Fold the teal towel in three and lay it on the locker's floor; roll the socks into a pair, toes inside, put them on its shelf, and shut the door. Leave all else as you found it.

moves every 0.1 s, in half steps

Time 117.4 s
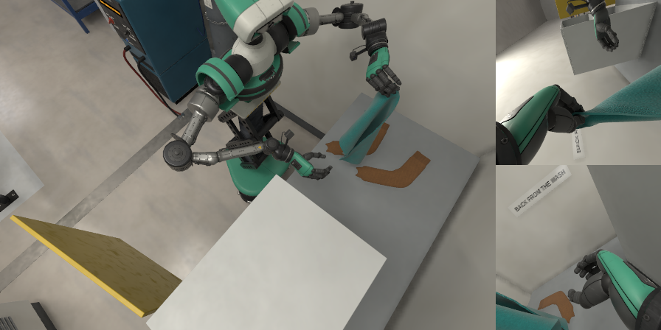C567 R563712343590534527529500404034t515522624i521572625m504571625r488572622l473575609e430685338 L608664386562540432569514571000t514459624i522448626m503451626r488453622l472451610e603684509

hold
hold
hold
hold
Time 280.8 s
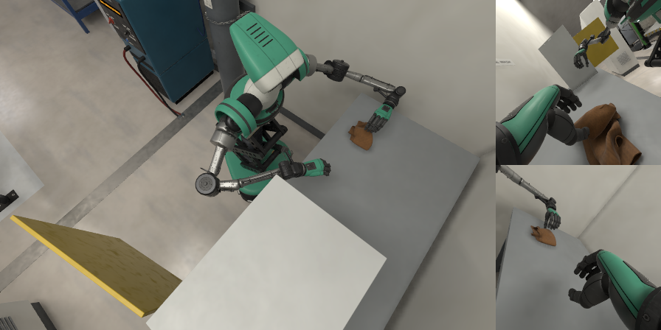C567 R569764358541591510588458522031t515524624i521570625m504570625r487570622l472572609e446739330 L646781426463582457553557563045t515483624i521423625m504423626r487422621l472421609e607752498

L496452496530500476500t500502500i500498500m500498500r500498500l500498500
L491454489530500476500t500506500i500494500m500494500r500494500l500495500
L487454485528500474500t500503500i500498500m500498500r500498500l500498500
L482458477528500476500t500506500i500494500m500495500r500495500l501497500
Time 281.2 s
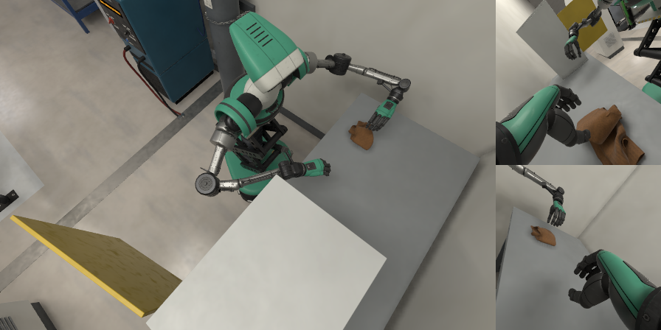C567 R569764358541591510588458522031t515524624i521570625m504570625r487570622l472572609e446739330 L645772425479595476561532572055t514488625i521418625m504418626r487417621l472416609e608745502

L474466470530500476500t501502500i500498500m500498500r500498500l500498500
L467476459530500476500t501505500i500495500m500495500r500495500l500495500
L460482453528500476500t500503500i500497500
L460486451526500476500t500503500i500497500m500497500l501499500
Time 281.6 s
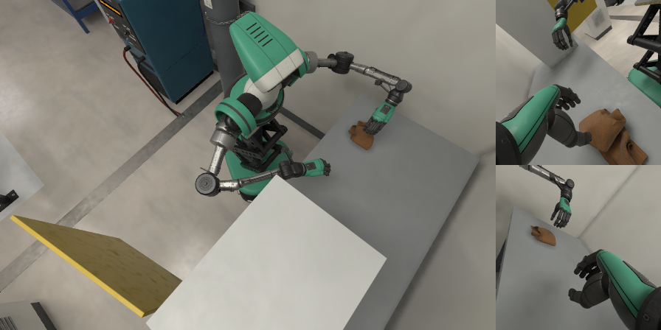C567 R569764358541591510588458522031t515524624i521570625m504570625r487570622l472572609e446739330 L640767419494600494564508576063t515492625i521414625m504414626r487413622l472411609e610741499

L462488457524500478500l500499500
L471494466519502484500
L482496479511502491500e507488481
L491498491
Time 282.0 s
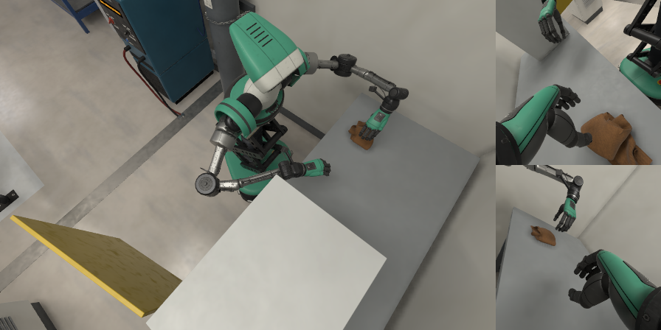C567 R569764358541591510588458522031t515524624i521570625m504570625r487570622l472572609e446739330 L634765412508599510564487575067t515494625i521412625m504412626r487412621l472410609e612739493

hold
hold
hold
L498508502504500496500
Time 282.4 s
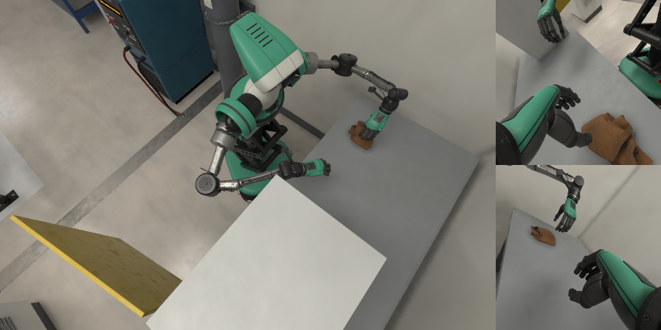C567 R569764358541591510588458522031t515524624i521570625m504570625r487570622l472572609e446739330 L633765411509599511564486575067t515494625i521412625m504412626r487412621l472410609e612738493

L498520502509500493500
L494536502515500487500
L492550503521500482500
L490560505524498480500
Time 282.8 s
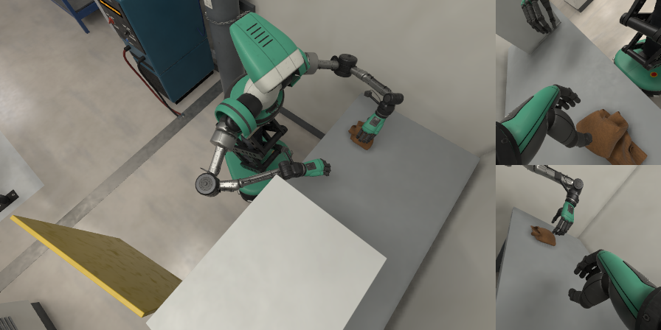C567 R569764358541591510588458522031t515524624i521570625m504570625r487570622l472572609e446739330 L633770412515597518563476574067t515494625i521412625m504412626r487412621l472410609e612739492

L493562507524498480500
L495560508519500484500
L499558508511500489500
L505552510
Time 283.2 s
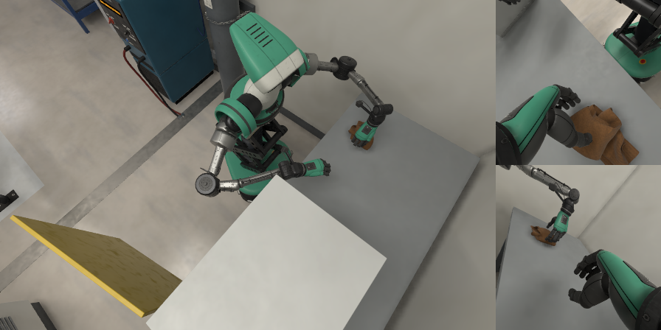C567 R569764358541591510588458522031t515524624i521570625m504570625r487570622l472572609e446739330 L632784414527590533558457569067t515494625i521412625m504412626r487412621l472410609e611742491

L507546509
L507534509500500500500
L502522506
L502510502
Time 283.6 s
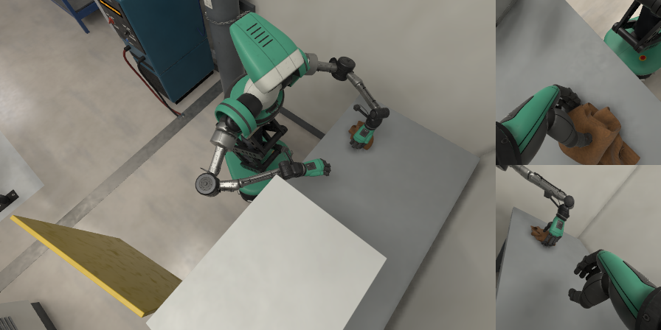C567 R569764358541591510588458522031t515524624i521570625m504570625r487570622l472572609e446739330 L634792415528590534558456569067t515494625i521412625m504412626r487412621l472410609e611745492

hold
hold
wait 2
L500502502i500501500r500504500l500504500
L500504502t500490500i500505500m500503500r500506500l500506500
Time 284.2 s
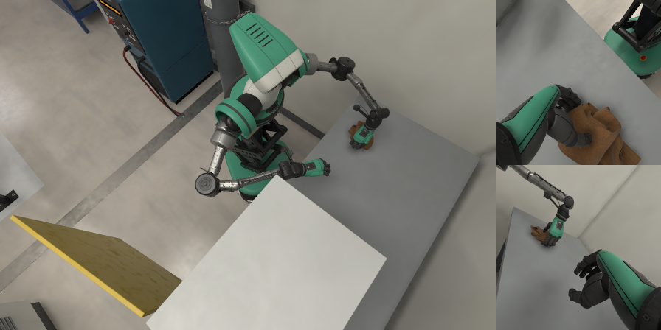C567 R569764358541591510588458522031t515524624i521570625m504570625r487570622l472572609e446739330 L634792415528590533558457569066t515494625i521413625m504412626r487414621l473413610e611745492

Lt501475498i499513500m500507499
L500506500t502470495i499516499m500509499r500504500l500503499
Lt503462488i499523496m500515498r500507500l500506499
L500502500t503471489i500521495m500516498r500512500l500511500
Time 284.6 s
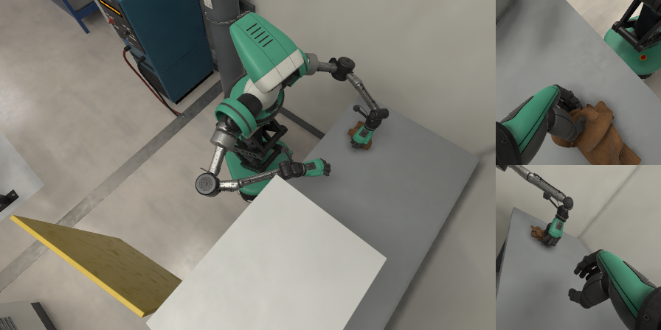C567 R569764358541591510588458522031t515524624i521570625m504570625r487570622l472572609e446739330 L634793415528590534558456569012t517457618i520434624m504426624r487422622l473421609e611745492

L500502500t501488496i500513497m500513498r500513500l500512500
Lt500498500i500509498m500507499r500510500l500509500
L500502500t499504502i500504499m500501500r500503500l500503500
L500502500t498512504i500499501m500498502r500499500l500499500
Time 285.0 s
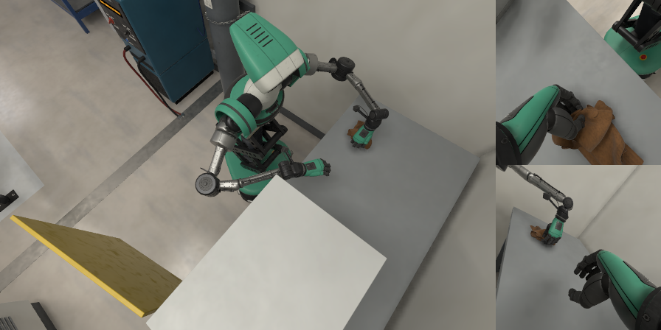C567 R569764358541591510588458522031t515524624i521570625m504570625r487570622l472572609e446739330 L634793415528590534558456569010t517460620i520436624m504434623r487433622l473431609e611745492

L500504500t498517505i501494502m500496502r500496500l500496500
Lt498513504i501496502m500499502r501500500l500499500
L500502502t499509503r500501500l500501500
L500502502t499500501i500503500m500502500r500503500l500503500
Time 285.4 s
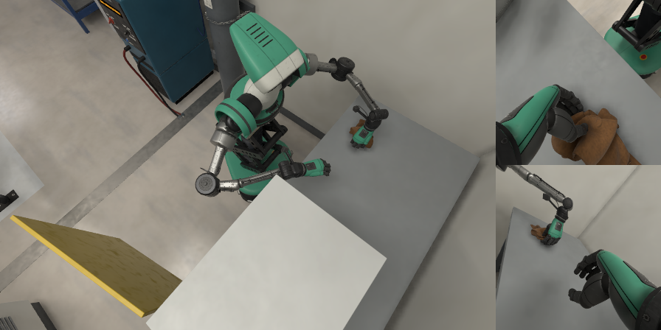C567 R569764358541591510588458522031t515524624i521570625m504570625r487570622l472572609e446739330 L634794415528590534558456569028t515475625i521432626m504432626r487432622l472429609e610745492

L500504502t501491498i499505499m500503499r500507500l500507500
L500504500t502476493i499511497m500506498r500507500l500507500
Lt504466486i499517494m501509497
L500502500t505463480i499520492m501511496
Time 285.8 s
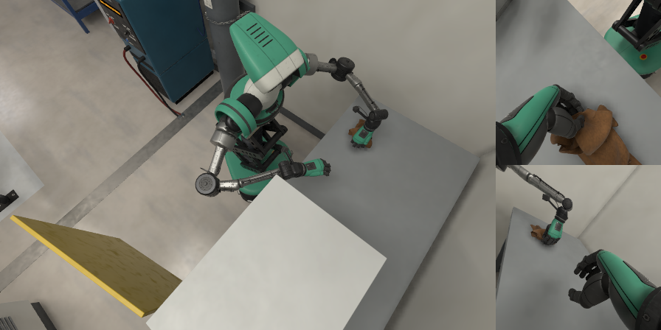C567 R569764358541591510588458522031t515524624i521570625m504570625r487570622l472572609e446739330 L634795416528590534558456569003t516457621i520440624m504438624r487438622l472436609e610746492

L500504500i499519492m500509496r500502500l500502500
Lt505471483i500520492m500509497r500503500l500503500
Lt505471483i501521492m500510497
Lt505471482i501522491r500503500l500503500
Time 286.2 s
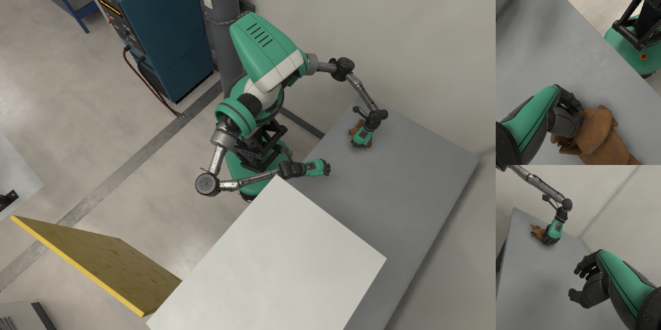C567 R569764358541591510588458522031t515524624i521570625m504570625r487570622l472572609e446739330 L634795415528590534558456569001t516456620i521439625m504439624r487441622l472439609e610746492

Lt505469482i499523491m501511496r500503500l500503500
Lt504469481i497523490m501512495r500503500
Lt504468481r500503500l500502500
Lt503467480m500513495r500503499l500502500
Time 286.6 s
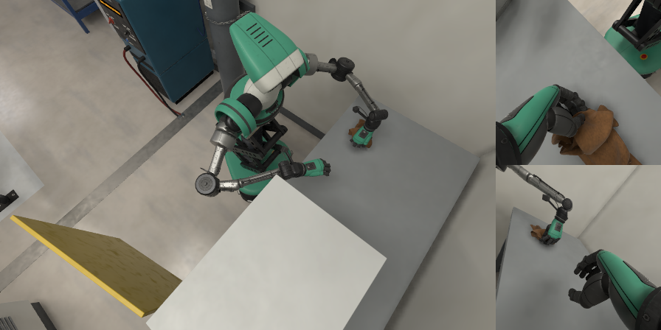C567 R569764358541591510588458522031t515524624i521570625m504570625r487570622l472572609e446739330 L634795415528590533557456569000t518456621i530443624m505440625r487444622l472443609e610746492

Li490520491
hold
L498504502t503466479m500514494r500502500l500501500
Lt505466479r500503500l500502500
Lt506470481m501515493
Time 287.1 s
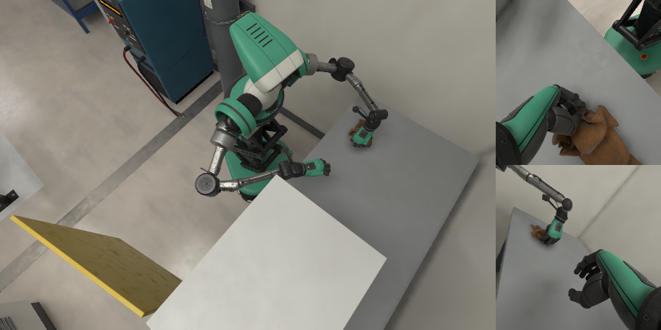C567 R569764358541591510588458522031t515524624i521570625m504570625r487570622l472572609e446739330 L634795415528590533558456569000t514451619i529448623m503439626r487445622l472444609e610746492

Li491515493
Lr501502500l500501500
Lt508472482i491515493m502517492r501503499
hold
Li492515492r500503499l500501500
Li492515492
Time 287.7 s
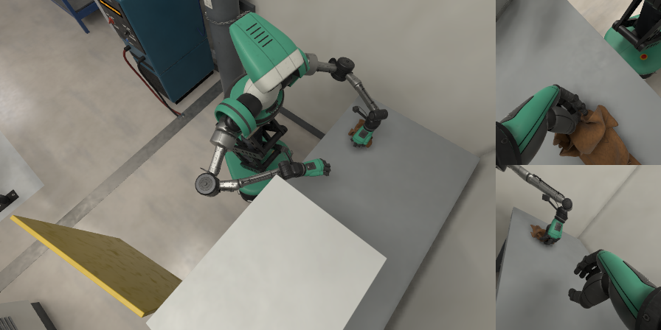C567 R569764358541591510588458522031t515524624i521570625m504570625r487570622l472572609e446739330 L634795415528590533558456569000t513449619i528449624m501439627r487447622l472446609e610746492

Li493517491
Lt511472482i498520490m504518492
L502506500
Li497520490
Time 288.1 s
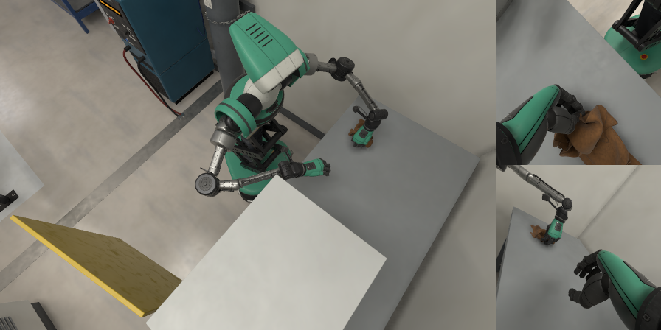C567 R569764358541591510588458522031t515524624i521570625m504570625r487570622l472572609e446739330 L634794415528590533557456569000t509448619i521447624m501438627r487446623l472447609e610746492

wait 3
Ll501501500
hold
hold
L502502502498502504500
L502498504495502506500
L505488508487500511500
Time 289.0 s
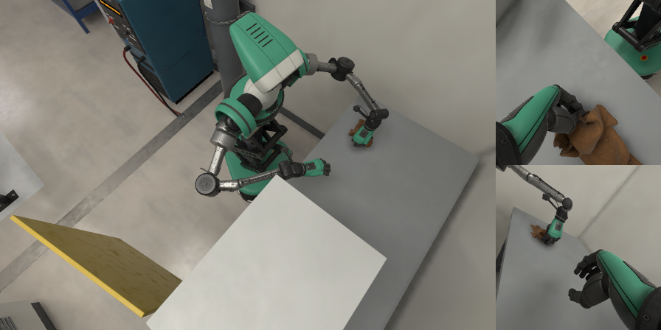C567 R569764358541591510588458522031t515524624i521570625m504570625r487570622l472572609e446739330 L634794415527591531559459570000t509448619i522447624m502437628r487446623l473448609e610746493

L507480509481500516500
L509474511478502520500
L509472511476502522500e496492526
L511468511474502522500
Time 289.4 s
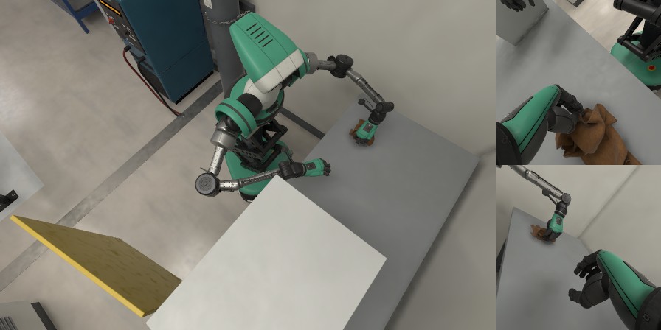C567 R569764358541591510588458522031t515524624i521570625m504570625r487570622l472572609e446739330 L635790417515597517564477574000t509448619i522447624m502437628r487446623l473448609e609745498

L511468511474500522500
L509474511476500522500
L509478509478502520500
L507482507483502515500
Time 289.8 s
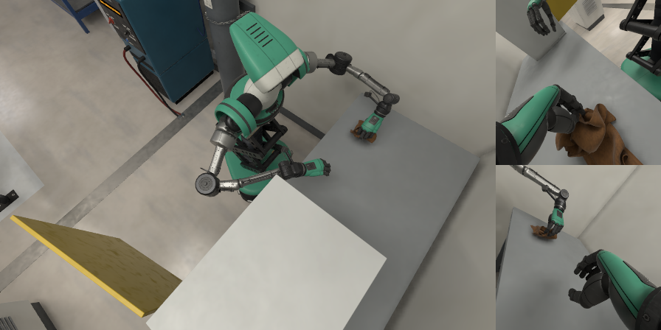C567 R569764358541591510588458522031t515524624i521570625m504570625r487570622l472572609e446739330 L636784418500600500566500575000t509447618i522447625m502437628r487446623l473448609e609745502

L504488506489500511500
hold
hold
hold
hold
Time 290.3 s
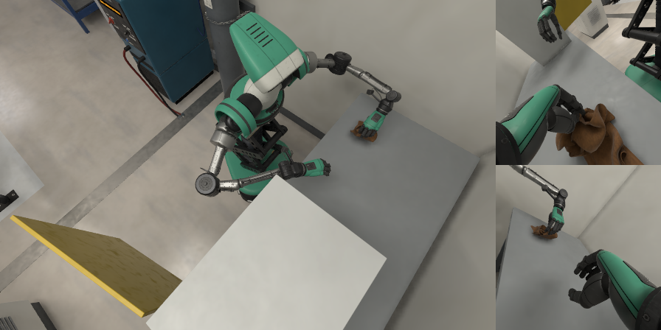C567 R569764358541591510588458522031t515524624i521570625m504570625r487570622l472572609e446739330 L637783419495600495566507575000t509447618i522447625m502437628r487446623l473448609e608745503

hold
R496486500500502502500t500501500r500497500l500497500 L500492502496496502500
R494470498500506504500t501510498i500496499m500497499r500495500l500494500 L500482504492492505500
R488446497500510506500t500502500i500498500m500498500r500498500l500498500 L502470506487486507500
R484424497499514508500t500503500i500496500m500495500r500495500l500495500 L503462508481480510500
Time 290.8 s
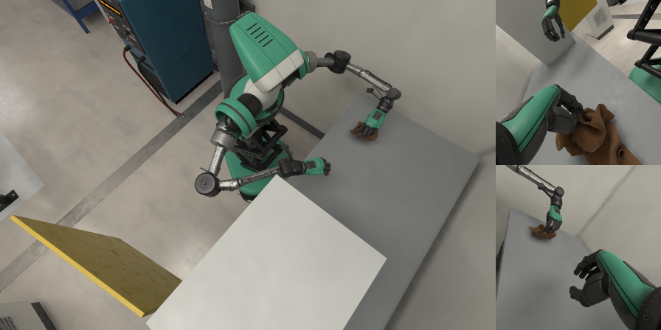C567 R568758357539592509590460519023t515530623i521567625m504568625r487566622l472568609e446737330 L637780419493599490562513578000t509447618i522447625m502437628r487446623l473448609e608745505

R482408495499516510500t500501501e507468491 L505454510477476510500
R480400496499518512500i500496500m500495500r500495500l500494500 L505452510475474512500
R479398494501518512500t500503500i500496500m500495500r500496500 L505450510473472512500m503520490
R480398496501518512500t500504500i500496500m500495500r500495500l500495500 L505450510473472512500r501503499
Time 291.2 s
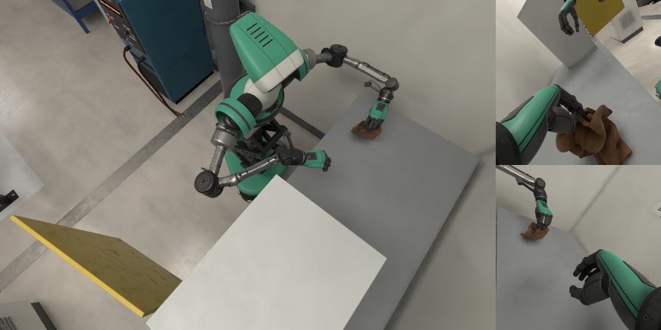C567 R563739356533594504594467507017t516531624i521564625m504562625r487561622l472563609e449732328 L638770420489595471545531584000t509447618i522447625m502437628r487446623l473448609e604743515

R479398494499518512500i500496500m500495500 L505450510475472514500
R480406496499516512500t499504500i500496500 L505454508477476512500
R488438497499510508500t499503500i500496500 L502472504483484507500
Rt501509497i500496499m500497499 Le491514507
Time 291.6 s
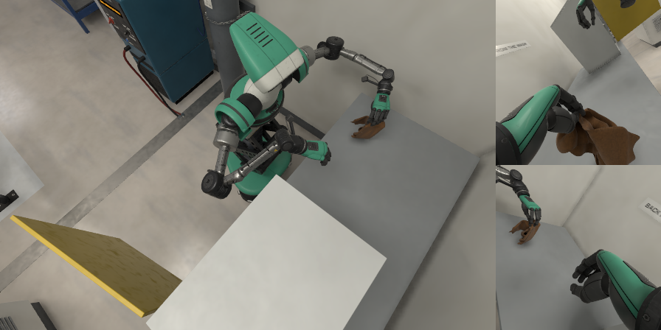C567 R559722355526597501596474497008t515535624i521559625m504558625r487558622l472559609e457727326 L638761421488588455529547584000t509447618i522447624m503437628r487446623l473448609e600739524

Rt502521492i499490496m500494497 Le495538490
R500500498t500502500i500499500m500499500 L500500500e497548484
Rt501506498i500496499m500499500 Le496550480
Rt500499501i500499500m500501501 Le494552476
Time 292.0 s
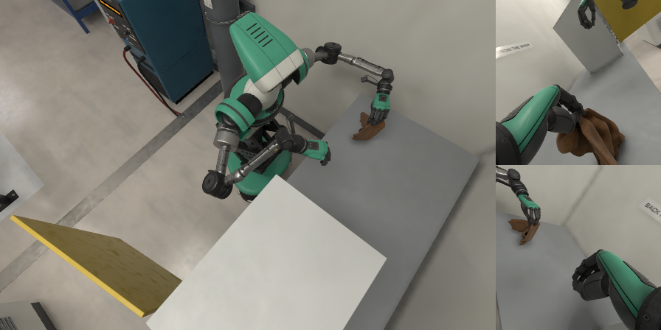C567 R559721355526597500597474497000t515544622i521555624m504555624r487557622l472559609e458726326 L638761421488588454528548583000t509447618i522447624m503437628r487446623l473448609e599747522

Rt500493502i500502501m500502501 L498498500e494554470
Ri500502501 Le493556466
Le493558460
R500496500500502500500t500500501i500499500m500498500r500498500l500497500 L500498498e490554457
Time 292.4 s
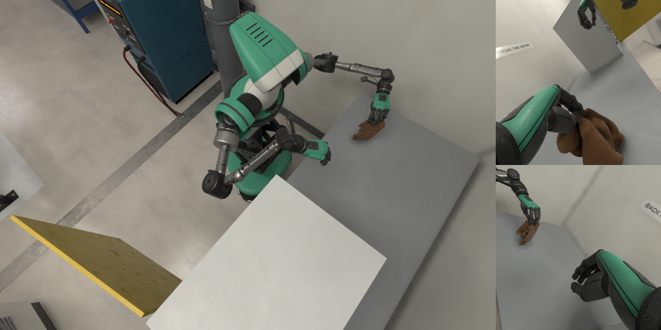C567 R559721355526597500597474497003t515538624i521557625m504556625r487557622l472559609e458726326 L638761421488588454528548583000t509447618i522447624m503437628r487446623l473448609e597759515

R494464498500508504500t500503500i500496500m500495500r500495500l500494500 L500482500492490505500e486540477
R484426495501514508500t500504500i500495500r500495500 L500462502485480507500e478524506
R480406496499516510500t500504500i500495500m500496500r500495500 L498450502483470507500
R482410497499516510500t500502500i500499500m500499500 L496444494486466503500
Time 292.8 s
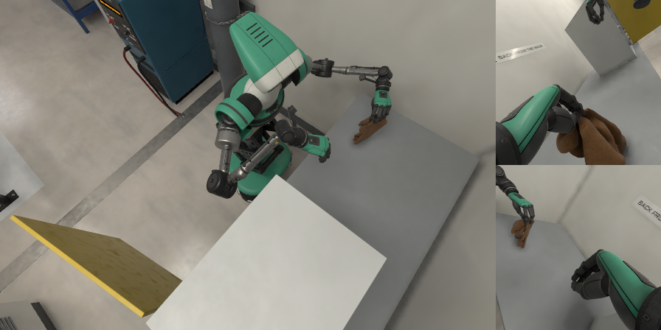C567 R557712354523597499597477491000t515540624i521553626m504552625r487553622l472554610e464721325 L638756421490584447519554582000t509447618i522448624m503437628r487446623l473448609e593765514

R486432497499512508500t501516494i499491496m500495498 L491442487490464501500
R490454497500508506500t504531485i499482492m501491496 L488440481492462499500
R496478496500504504500t505536479i498479490m501490495 L488440479494462496500
Rt504526485i500483492m501493496 L488440481494462496500
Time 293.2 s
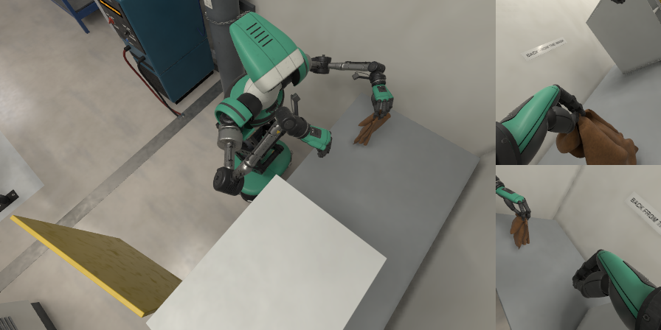C567 R555699353517599497597483483000t514546623i518553626m504549625r487550622l472553609e471714325 L637743417506580441495560580000t508447618i522448624m503436628r487446623l473448609e591763520

R500500500t503517491i502486494m500495497 L488440481494462496500
Rt501507496i499492497m500498499 L488440479494462496500
Rt500498500i498498499m499500500 L486438479494462496500
Rt500497500i498499500m500501500 L486440477494460498500
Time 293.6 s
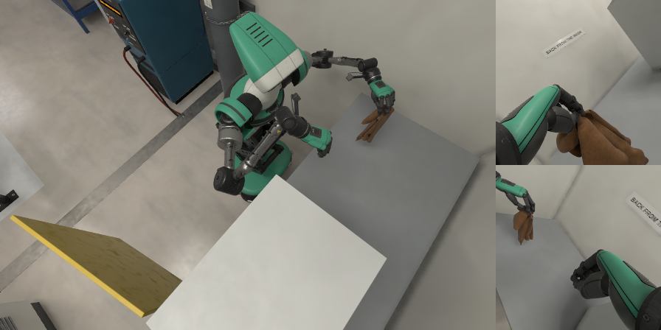C567 R555699353517599497597483483000t515545622i522552626m504549625r487550622l472553609e471714325 L636731413524578442475563574000t508446618i522449624m503436628r487446623l473448609e593756524

Rt500498500m500501500 L488440477494460498500
L490440479494460496500
L490440479494462496500
L490440479494462496500
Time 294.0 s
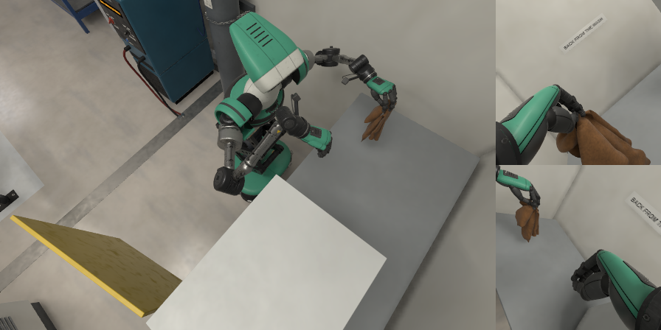C567 R555699353517599497597483483000t514543622i522552626m504550625r487550622l472553609e471714325 L634719409540575448458566562000t508446618i521450624m503436629r487446623l473448609e600749518

L490440477494460496500
Rm500499500 L490440477494460496500
Rt500501500 L488440477494462496500
L490446479496466498500
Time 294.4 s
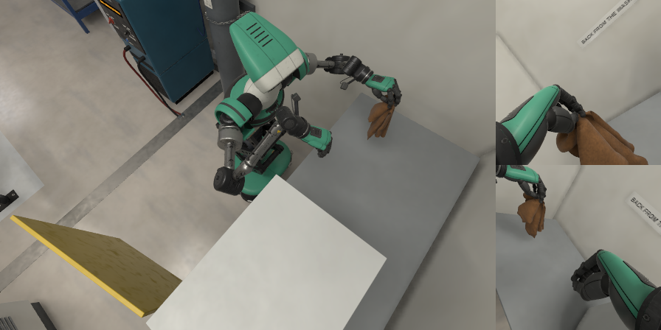C567 R555699353517599497597483483000t514542622i522552626m504549625r487550622l472553609e471714325 L633706405555572457444569545000t508446618i521451623m503436629r487446623l473448609e609746499

L491458483498474498500
L493472489498482498500
L498484496498490498500
hold
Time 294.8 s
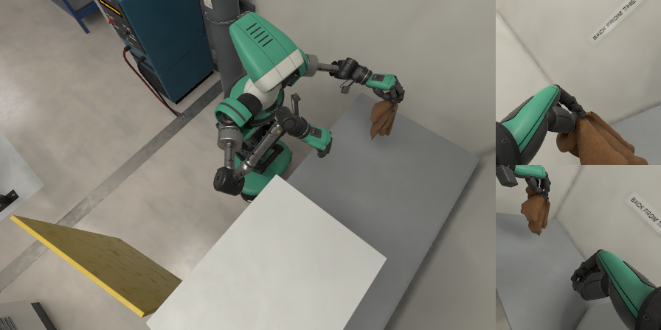C567 R555699353517599497597483483000t514543623i522552626m503549625r487550622l472553609e471714325 L631700403561571464439571536000t508445618i521453622m503436629r487446623l473448609e612741487

hold
Ri500498499 Lt512476484i499509495
Rt501502500
Lt510479486
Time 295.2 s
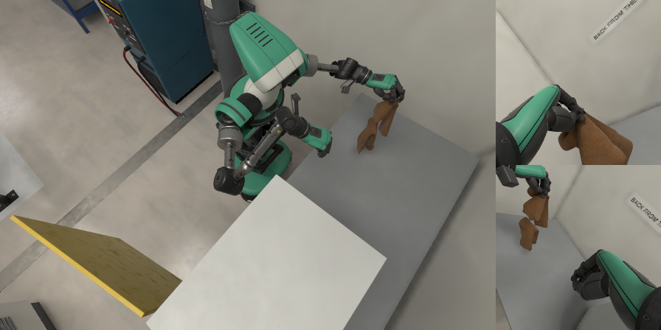C567 R555699353517599497597483483000t514543623i522552626m503549625r487550622l472553609e471714325 L632700403561571464439571535000t510441616i520460619m503435629r488448622l473448609e612741487

Lt510480486
Lr500502500
hold
hold
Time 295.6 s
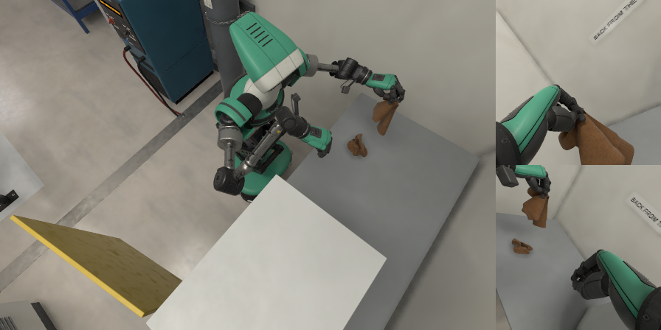C567 R555699353517599497597483483000t515543623i522552626m503549625r487550622l472553609e471714325 L632700403561571464439571535000t510441616i520460619m503435629r488450622l473448609e612741487

hold
hold
hold
hold
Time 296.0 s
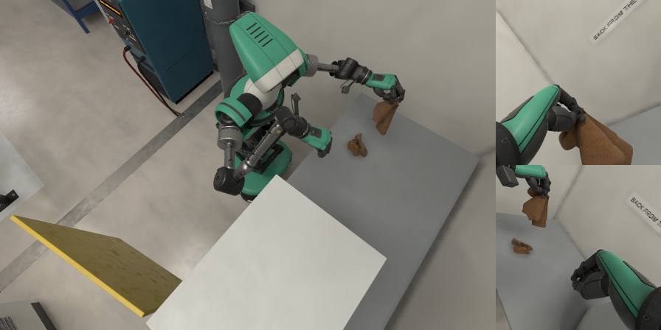C567 R555699353517599497597483483000t515543623i522552626m503549625r487550622l472553609e471714325 L632700403561571464439571535000t510441616i520460619m503435629r488450622l473448609e612741487

hold
hold
hold
hold
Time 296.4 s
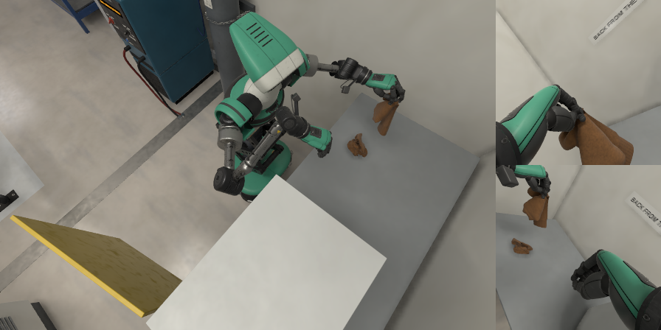C567 R555699353517599497597483483000t515543623i522552626m503549625r487550622l472553609e471714325 L632700403561571464439571535000t510441616i520460619m503435629r488450622l473448609e612741487

hold
hold
hold
hold
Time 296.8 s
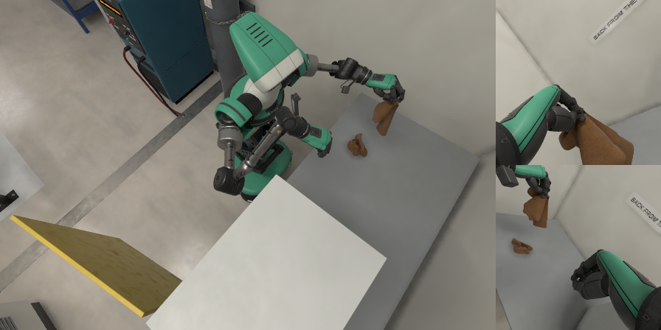C567 R555699353517599497597483483000t515543623i522552626m503549625r487550622l472553609e471714325 L632700403561571464439571535000t510441616i520460619m503435629r488450622l473448609e612741487

hold
hold
hold
hold
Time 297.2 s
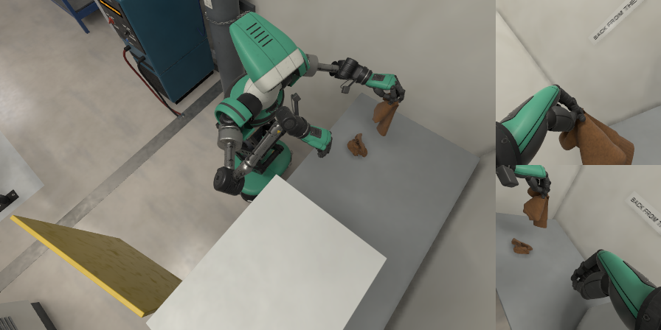C567 R555699353517599497597483483000t515543623i522552626m503549625r487550622l472553609e471714325 L632700403561571464439571535000t510441616i520460619m503435629r488450622l473448609e612741487

hold
hold
hold
hold
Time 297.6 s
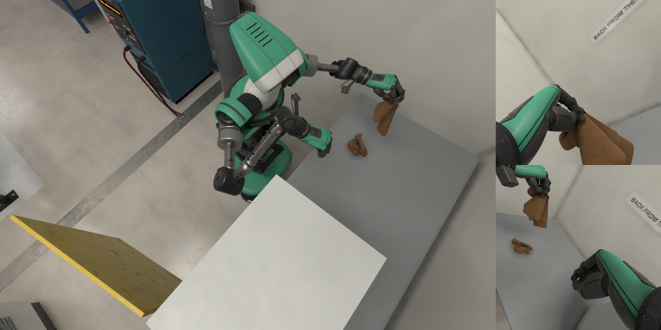C567 R555699353517599497597483483000t515543623i522552626m503549625r487550622l472553609e471714325 L632700403561571464439571535000t510441616i520460619m503435629r488450622l473448609e612741487

R500500502
R505510510t501500500i499499500m500501500r500501500 L505496510500502500500
R512524519500498500500t500498500i500501500m500503500r500503500l500502500 L512492521500506500500
R523544534t500490501i500508500m500510501r501509500l500507500 L523486538500512500500
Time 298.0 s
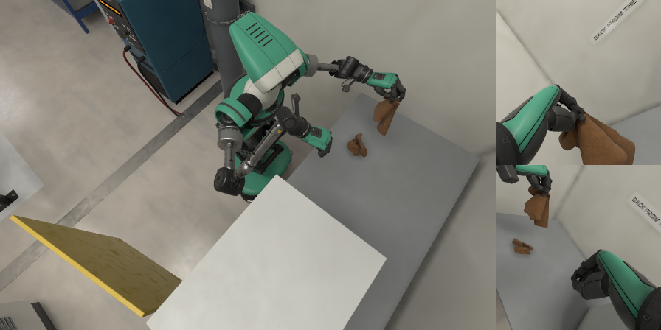C567 R555701354517599497597483483000t515543623i522553626m503550625r487551622l472553609e471715325 L632699404561571464439571536000t510441616i520460619m503435629r488450622l473448609e612741489

R532560548500496500500t500495501i500503500m500505500r500505500l500505500e512514499 L530482552500516500500
R539574557500494500500t500492501i499508500m501508500r500508500l500506500 L535480561500520500500
R541578561t500497501i499502500m501503500r500503500 L535480559500520500500
R541580563500496500500t501492500i499507499m500508500r500508500l500508500 L528482546500516500500
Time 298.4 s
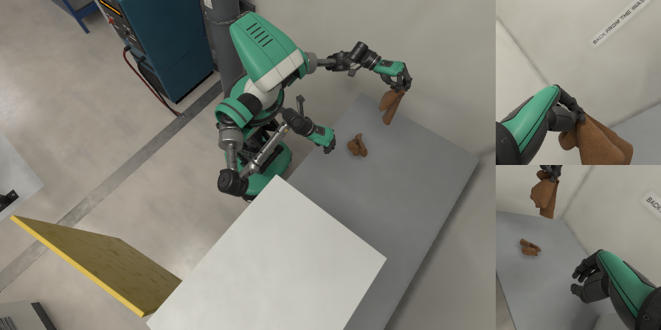C567 R563715366517599498598483486011t514534624i521560626m504560625r487560622l472561609e475719325 L639696415556571456445571544000t510441616i520460619m503435629r488450622l473448609e609742503

R541582561500494500500t501498500i500502500m500502500r500502500l500503500 L519488531500510500500
R541582559t500494500i500506500m500506500r500506500l500507500 L509494515
R541582559500496498500t500498500i500502500m500502500r500502500l500502500
R543580561500494498500t500493500i500507500m500507500r500507500l500507500
